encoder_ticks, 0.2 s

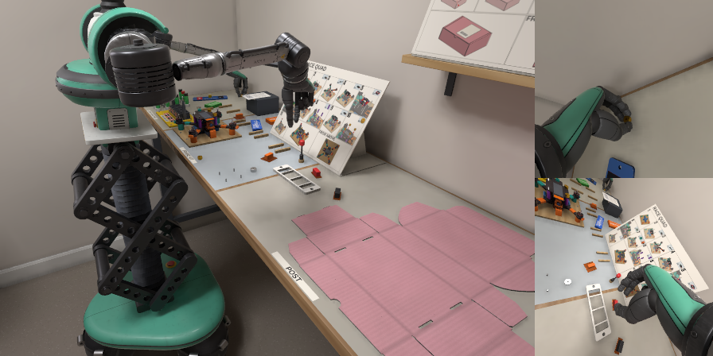R joints 90 102 -84 117 114 -61 -40, 385 -365 185, 1 0 -100, 65 76 1, 23, tips 15 28 124, 23 66 125, 6 66 125, -10 41 66, -21 39 60. L joints 78 52 -93 39 94 -35 5, 631 546 16, 1 -1 -100, -96 -28 0, 6, tips 15 -35 124, 23 -58 125, 6 -55 125, -10 -40 59, -21 -40 53. Torso joints 294. Base. Camera -97 -1147 494, 41 78 -47, 89 -46 -1
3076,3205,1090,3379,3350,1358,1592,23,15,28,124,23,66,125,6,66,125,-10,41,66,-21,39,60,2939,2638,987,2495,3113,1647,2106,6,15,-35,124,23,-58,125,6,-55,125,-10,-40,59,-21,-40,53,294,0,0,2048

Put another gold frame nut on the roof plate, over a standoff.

3078,3207,1093,3380,3351,1355,1593,24,15,28,124,23,66,125,6,66,125,-10,40,66,-21,39,60,3002,2669,917,2548,3124,1637,2139,0,16,-47,121,22,-52,123,6,-51,123,-10,-41,57,-21,-41,51,293,0,0,2048
